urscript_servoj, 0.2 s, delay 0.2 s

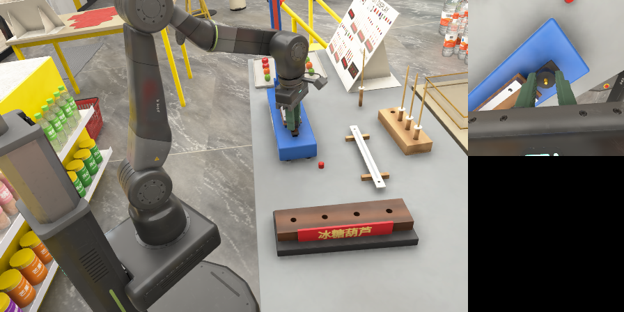R joints 14 24 88 0 68 64, 477 -173 97, 0 0 -100, -98 -20 0, 26. Torso joints 328. Base. Camera -206 -726 664, 50 63 -60, 70 -70 -15
servoj([0.2475, 0.4219, 1.5294, 0.0002, 1.1906, 1.1254])
rq_move(194)
set_torso([0.328])
set_base([0.000, 0.000, 0.0000])

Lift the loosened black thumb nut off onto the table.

servoj([0.2478, 0.4243, 1.5242, 0.0004, 1.1942, 0.2863])
rq_move(254)
